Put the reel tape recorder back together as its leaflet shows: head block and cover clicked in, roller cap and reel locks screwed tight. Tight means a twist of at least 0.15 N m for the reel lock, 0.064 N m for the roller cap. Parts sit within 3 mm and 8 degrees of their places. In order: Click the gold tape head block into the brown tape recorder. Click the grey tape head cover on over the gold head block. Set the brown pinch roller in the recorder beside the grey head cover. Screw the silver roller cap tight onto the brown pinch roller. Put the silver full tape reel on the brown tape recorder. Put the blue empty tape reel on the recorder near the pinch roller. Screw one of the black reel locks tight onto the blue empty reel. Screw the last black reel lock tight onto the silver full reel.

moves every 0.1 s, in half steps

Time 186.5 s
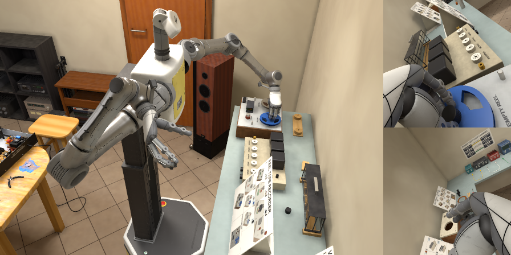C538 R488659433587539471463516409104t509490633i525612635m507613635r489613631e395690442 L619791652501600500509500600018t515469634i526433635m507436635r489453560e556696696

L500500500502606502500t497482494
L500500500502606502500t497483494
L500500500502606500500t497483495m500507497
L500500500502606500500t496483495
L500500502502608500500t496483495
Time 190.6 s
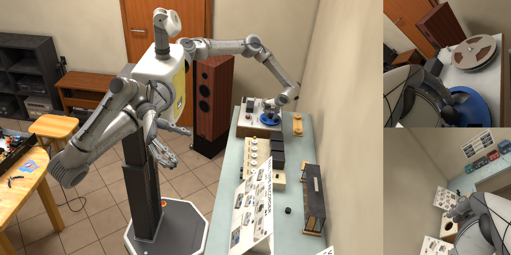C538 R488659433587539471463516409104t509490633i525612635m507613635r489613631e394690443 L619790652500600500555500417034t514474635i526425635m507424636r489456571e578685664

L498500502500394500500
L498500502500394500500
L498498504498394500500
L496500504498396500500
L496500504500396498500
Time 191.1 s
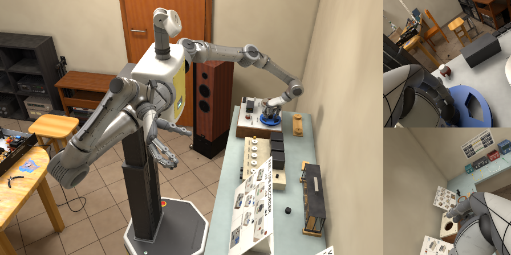C538 R488659433587539471463516409104t509490633i525612635m507613635r489613631e394690443 L619790652500600500599500490034t514474635i526425635m507424636r489456571e575699665

L498500502500394498500
L498498504498394498500
L498498504498394498500e454498582
L496498502498394500500
L496498502498394500500
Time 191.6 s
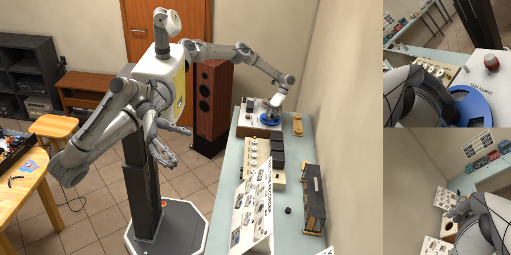C538 R488659433587539471463516409104t509490633i525612635m507613635r489613631e394690443 L619791652499600501557500582034t514474635i526425635m507424636r489456571e564701683

L496498502498394498500
L498498500498392496500
L496498500500394498500
L496496500500394498500
L496496498498394496500
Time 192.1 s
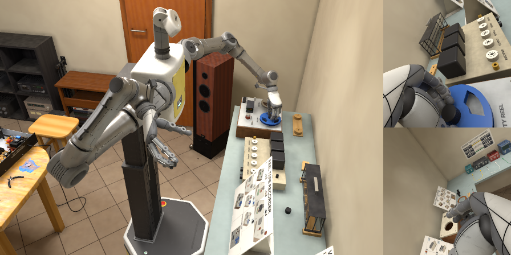C538 R488659434587539471463516409104t509490633i525612635m507613635r489613631e394690443 L619791653498600501464498593034t514474635i526425635m507424636r489456571e548694703

L496498496498396496500
L496498496500406498500
L496494494500418498500e549418470
L498494496500420496500
L496496502502410498500e548452458
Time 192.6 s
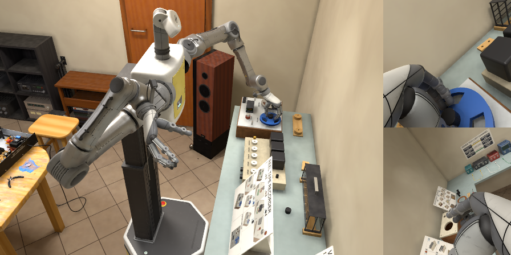C538 R488659433587539471463516409104t509490633i525612635m507613635r489613631e395690443 L619791652499600499409500541034t514475635i526425635m507424636r489456571e553677701

L496496502502400498500t500499499e538484464
L492498504504394500500
L490500502504394502500
L494498498504394502500e549516442
L494500498506408502500
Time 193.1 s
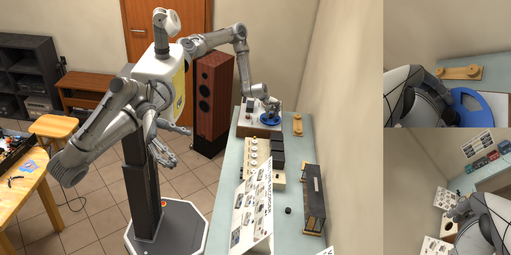C538 R488659433587539471463516409104t509490633i525612635m507613635r489613631e394690443 L619791653500600498418499443034t515474634i526425635m507424636r489456571e563677691

L494498498506446502500
L494496498504482500500
hold
hold
hold
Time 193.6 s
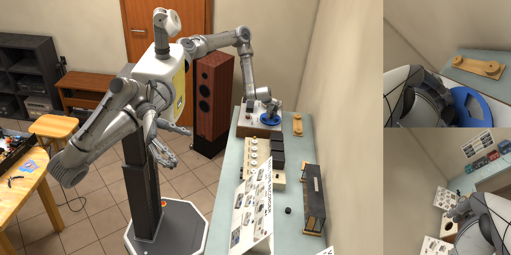C538 R488659433587539471463516409104t509490633i525612635m507613635r489613631e394690443 L619791652500600500434500425034t515474634i526425635m507424636r489456571e567679687

hold
L500500498
hold
hold
L496496502i500499500m500501499
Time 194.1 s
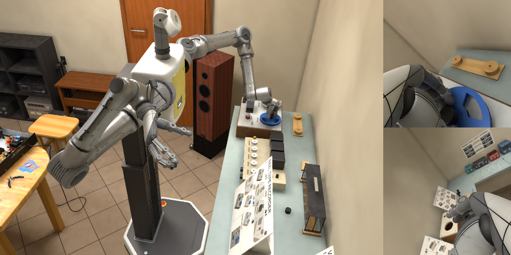C538 R488659433587539471463516409104t509490633i525612635m507613635r489613631e394690443 L619791652500600500434500425034t515474634i526425635m507424636r489456571e567679686

Lt500497501i500503501m500505500
L498496502t501496500i500504500m500505500
Lt501496500i500505500m500505500
Lt501495500i500506500m500505500
Lm500505500
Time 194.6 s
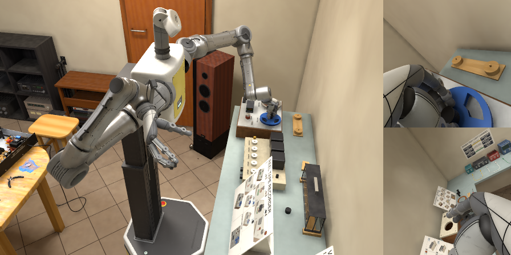C538 R488659433587539471463516409104t509490633i525612635m507613635r489613631e394690443 L619790652500600500434500425024t515470634i526430635m507430635r489456571e567679687

Lt500501500i500505500m500501500
Li500506500
Lt500497499i500501499m500502499
L498500500500506500500t501489498i499503499m499506498r500500499e500494500
L498500500500544500500t502483496i498506497m499508497r500500497e487488517
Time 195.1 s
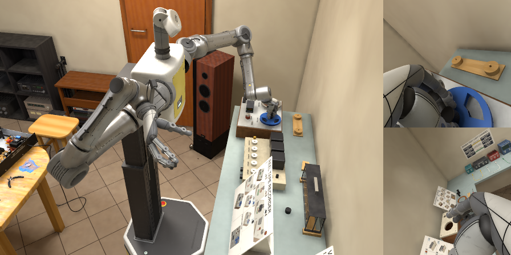C538 R488659433587539471463516409104t509490633i525612635m507613635r489613631e394690443 L619790652500600500433500426022t515470634i526434636m507431636r489456571e567678687

L498498502498582500500t501485496i498508497
L498498502498602500500t501484496m500508497r500500497
L498498502498608498500t501482495i499508498m500509497r500500497e455486552
R498498502 L500498502498608498500t501480494m500509496r500500497
L500498500498608500500t501479493i499508497m500509496r500500497
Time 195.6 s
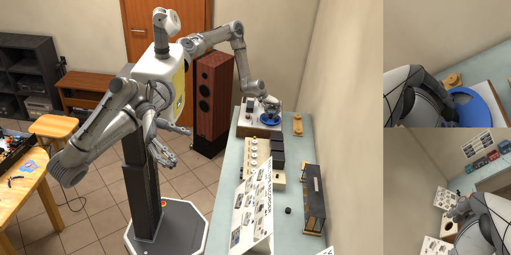C538 R488659434588539471463516409104t509490633i525612635m507613635r489613631e394690443 L619791652500600500400500504019t515469634i525436635m506433635r489456566e557675698

L500498500498606500500t501479493r500499497
L500498502498606500500t501478493r500499497
L500498506500604500500t501478493i499506498r500499497
L500498506498606500500t501478493m500507497r500499498
L502498504498606500500t501478493
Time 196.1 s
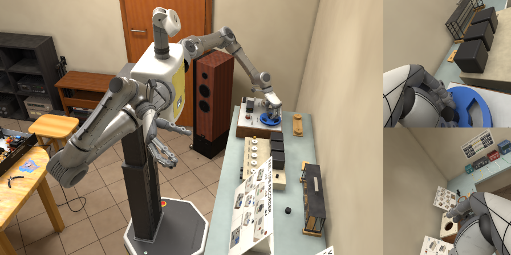C538 R488659434587539471463516409104t509490633i525612635m507613635r489613631e394690443 L618791652499600501446499584019t515469634i526436635m507433635r489455561e546690705

L504498502498606500500t501479494m499509497r499498499
L504498502498606500500t501479494
L504498500498608500500t500480494
L504500500500608500500t500480494i498509497m500510496
L504500498500608500500t500481494
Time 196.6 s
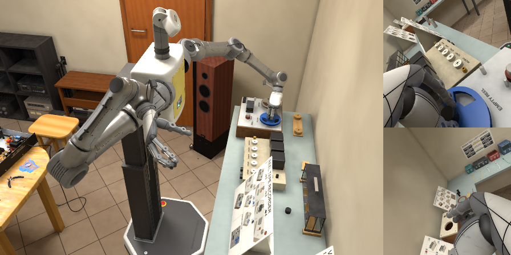C538 R488659433587539471463516409104t509490633i525612635m507613635r489613631e394690443 L618791653500600499540500592018t516468634i526435635m506432635r488453560e560700690

L504498498502606500500t500481494
L502498498502606500500t500481494
L502498496502608500500t500481494
L502498496502608500500t500481494
L500498496502608500500t500481494
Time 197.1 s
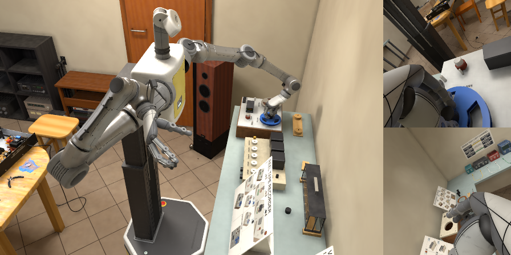C538 R488659433587539471463516409104t509490633i525612635m507613635r489613631e394690443 L618791653500600499598500519018t516468634i526435635m507432635r488453560e573700669

L500498496502608500500t499481494m499511495e530462457
L500498496500608500500t499481494
L500498496500608500500t499481494
L498498496500608500500t499481494m500511496
L498498496500606500500t499481494
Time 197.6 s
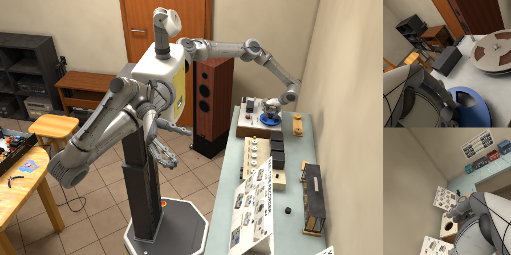C538 R488659433587539471463516409104t509490633i525612635m507613635r489613631e394690443 L619791653500600500570500429018t516468634i526435635m507432635r488453560e578688664

L498498496500606500500t499481494
L498498498500608500500t499481494
L496500498500608500500t499481494
L496498498500608498500t499481494e495450518
L496498500500606500500t499481494
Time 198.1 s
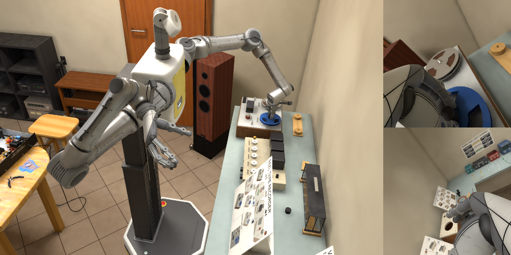C538 R488659433587539471463516409104t509490633i525612635m507613635r489613631e394690443 L619791652500600500480500402018t516468634i526435635m507432635r488453560e578675668

L496500500500606500500t498481494
L498500500500608500500t498481494i498508498
L496498502498602500500t498480494
L496498502498566500500t498480494e485476525
L496500502500528500500t498480493i499508497
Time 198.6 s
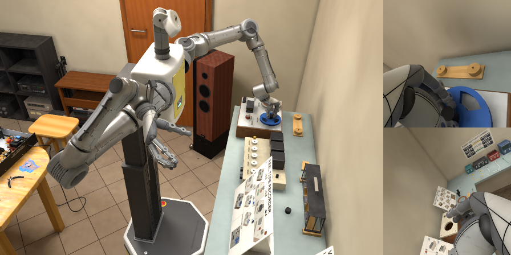C538 R488659433587539471463516409104t509490633i525612635m507613635r489613631e394690443 L619791652500600500413500451019t516468634i525435635m507432635r488453560e573666677

L498500502500506500500t498480494
Lt498480493
Lt498484495i499506498m499509496
Lt499494499i499502500m500503499
Lt500501500i500499500m501500500
Lm500499500
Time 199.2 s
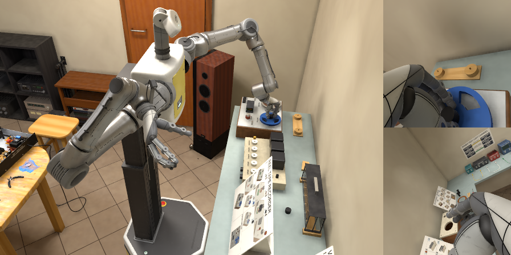C538 R488659433587539471463516409104t509490633i525612635m507613635r489613631e394690443 L619791652500600500411500454020t515469634i526434636m507432636r488453560e573666677

Li500499500m500499500
Lt500500499i500499500m500499500
L498498502500496500500t500502500i500497500m500497500
L498498502500460500500t499506500i500491500m500493500r500501503
L500498502500420500500t499507500m500494500r500501505
L500500500500398500500t499503500m500497500r500501506
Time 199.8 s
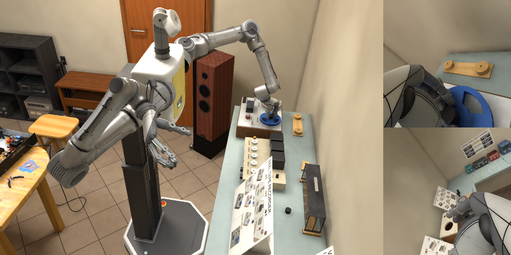C538 R488659433587539471463516409104t509490633i525612635m507613635r489613631e394690443 L619791652500600500428500431034t514475634i526426635m507425636r488454563e575668674

L500500498500394500500t500499500r501501506
L498500500500392500500r501501505
L498498500500392500500r500502504
L498498502500392502500
L498498502500394502500
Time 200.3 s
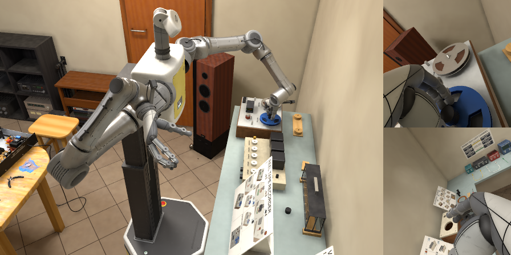C538 R488659433587539471463516409104t509490633i525612635m507613635r489613631e394690443 L619791652500600500518500402034t514474634i526424635m507424636r489456571e578680666

L498500500500394500500r500500501
L498500500500396500500
L498500502500396500500
L498498502498394500500
L498498502498394500500
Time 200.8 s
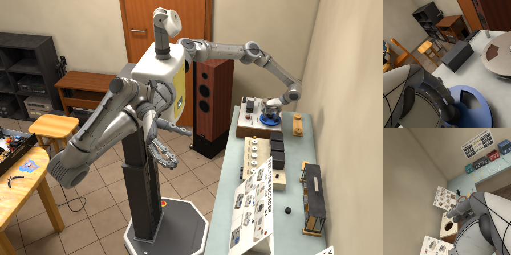C538 R488659433587539471463516409104t509490633i525612635m507613635r489613631e394690443 L619791652500600500592500460034t514474634i526424635m507424636r489456571e577694664

L498500504500396500500
L498500504500396500500
L498500504500396498500
L498500504500396498500e463506566
L496500502498394498500
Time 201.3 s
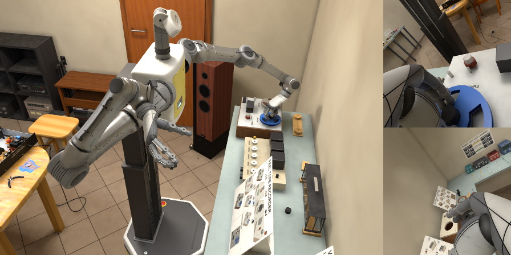C538 R488659433587539471463516409104t509490633i525612635m507613635r489613631e394690443 L619791652499600501585500553034t514474634i526424635m507424636r489456572e570702674

L496498502498394498500
L498496502498394498500
L498496502498394498500
L498498500498394498500
L496498500500394498500
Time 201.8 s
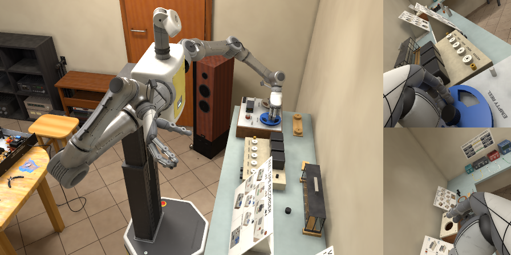C538 R488659434587539471463516409104t509490633i525612635m507613635r489613631e394690443 L619791652499600500503500600034t514474634i526424635m507424636r489456572e554698697

L496496500500394496500
L496496498500394496500
L496498496500396496500
L498496494498402496500
L498494494498408496500e543418474
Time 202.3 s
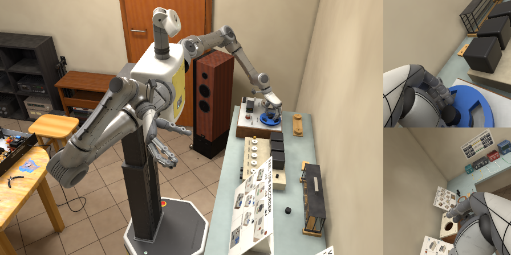C538 R488659434587539471463516409104t509490633i525612635m507613635r489613631e394690443 L619791652499600500425499567034t514474634i526424635m507424636r489456572e548684705

L498494496500408498500
L494498502504400500500
L494498502504396498500e542492460
L492498504504394500500t500498500
L490498502504394502500
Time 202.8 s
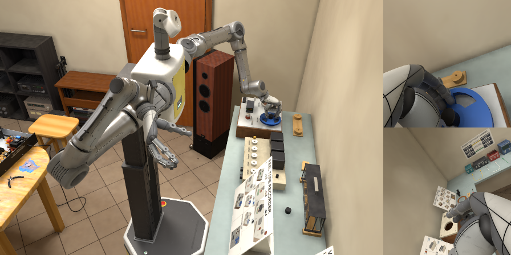C538 R488660433587539471463516409104t509490633i525612635m507613635r489613631e395690443 L620791652500600497404499472035t514475634i526424635m507424636r489456572e559676696

L492498500506394502500
L494498498506418502500e541516448
L494496496506460500500
hold
L494498500502500500500
